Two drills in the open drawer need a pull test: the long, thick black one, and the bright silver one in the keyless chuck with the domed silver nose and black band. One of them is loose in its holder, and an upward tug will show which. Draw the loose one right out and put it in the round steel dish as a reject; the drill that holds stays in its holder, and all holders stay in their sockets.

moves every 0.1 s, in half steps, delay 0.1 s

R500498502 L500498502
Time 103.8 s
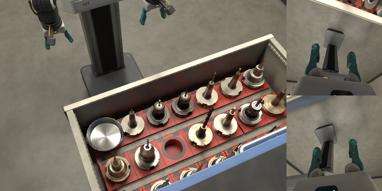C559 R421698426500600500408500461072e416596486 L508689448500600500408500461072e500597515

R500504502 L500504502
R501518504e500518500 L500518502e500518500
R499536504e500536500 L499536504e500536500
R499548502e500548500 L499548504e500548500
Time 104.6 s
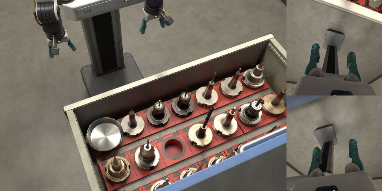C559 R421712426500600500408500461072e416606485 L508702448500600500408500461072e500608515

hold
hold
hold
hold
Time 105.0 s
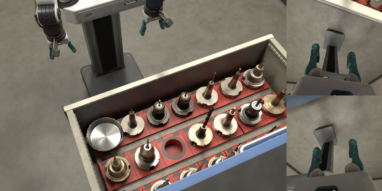C559 R421713426500600500408500461072e416611487 L508703448500600500408500461072e499612516

hold
R529502476491498496460 L518506475491500496460
R559504448483496492500 L536514447482500494500
R580506426479494491500 L549520426477500491500
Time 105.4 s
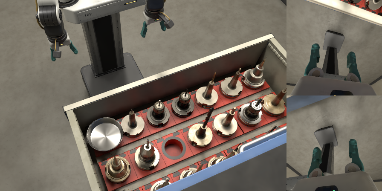C559 R424714423502600497408500460072e417611486 L510704445501600497408500461072e500613515

R586506416477494489500 L557522417474498488500
R589506413474494488500 L556522413472498487500
R588506416472494487500 L557522415472500487500
R588506418472494487500 L555522418472500489500
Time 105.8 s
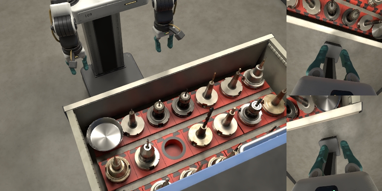C559 R441715406509598482410500456032e421614476 L521709428509598481408500460032e502616505

R590506415474494486500 L557522415470500489500
R590506415474494486500 L557522415470498489500
R588506416474494486500 L557522415472498487500
R588506416473494484500 L556522413472500487500
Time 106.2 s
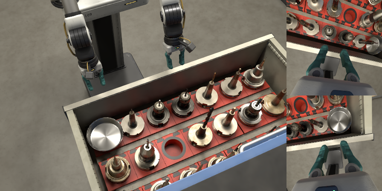C559 R458717389518592466412500453032e427619466 L532714411516592464409500459032e506622495

R588506416473494484500 L555520416472500487500
R588506416474494486500 L555520416472500489500
R588508416476494486500 L555522416472500489500
R588508416475494484500 L557524415472498489500
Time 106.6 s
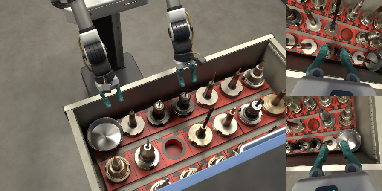C559 R476719372527584453414500449032e433628456 L543718393523583448409500459032e509632485

R588508416475494484500 L553524418472498489500
R585510414476494486500 L551526419474500488500
R581514420478494485500 L547528426477500489500
R568524429482496488500 L538536439
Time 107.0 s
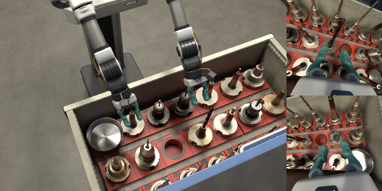C559 R493722355537573442416500446032e439643446 L553724376529571436409500459032e514646476

R551536442488498493500 L527540452491500496500
R534540456 L517538463
R523536467 L512532474498500499500
R513522484 L505518486
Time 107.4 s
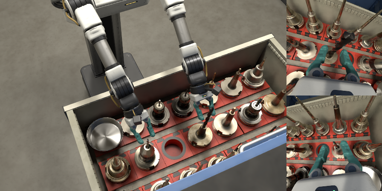C559 R503729343541568439417500445032e445662439 L559732366530567432409500459032e517664470

hold
R497496503
hold
hold
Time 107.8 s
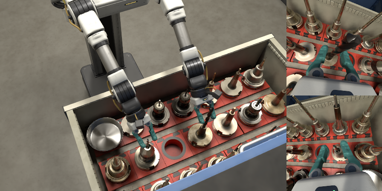C559 R504731342541567438417500445032e446670439 L559734365530567432409500459032e518670469

hold
L499498504
R497496505 L498496507
R496496507
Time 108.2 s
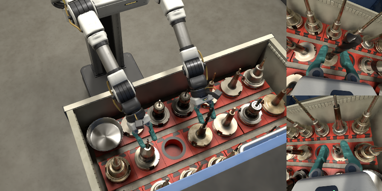C559 R504731341541567438417500445032e446670439 L559734365530567432409500459032e518670469

hold
L499498504
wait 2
R497498503500500500468 L499498504500500500468
R494498501
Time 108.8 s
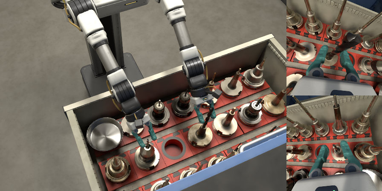C559 R504731342541567438417500445032e446669439 L559734366530567432409500459032e518669469

hold
hold
hold
hold
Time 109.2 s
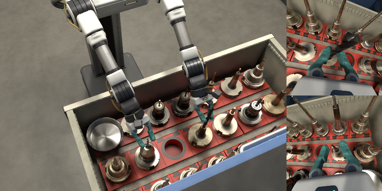C559 R503731341541567438417500445018e446669439 L559734365530567432409500459012e518669469

hold
L499496504
hold
R499496504
R499494504 L499494504
R499492504 L499492504
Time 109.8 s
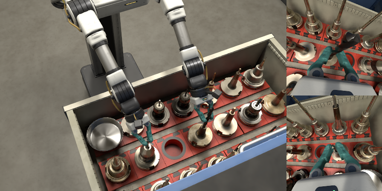C559 R503731341541567438417500445006e446669439 L559734365530567432409500459012e518669469

R499490504 L499488504
R497490505 L499486504
R497492505
hold
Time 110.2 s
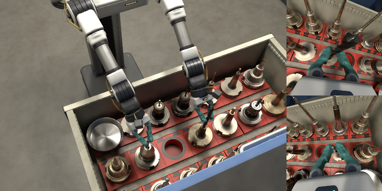C559 R504730341541567438417500445006e446668439 L559734365530568433409500459012e518668470

hold
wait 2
R498494507
R496492509
hold
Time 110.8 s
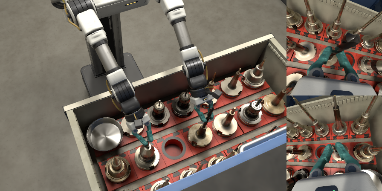C559 R503730341541567438417500445006e446667439 L559734365530568433409500459012e518668470

hold
R497498505
hold
L498496507500500500500
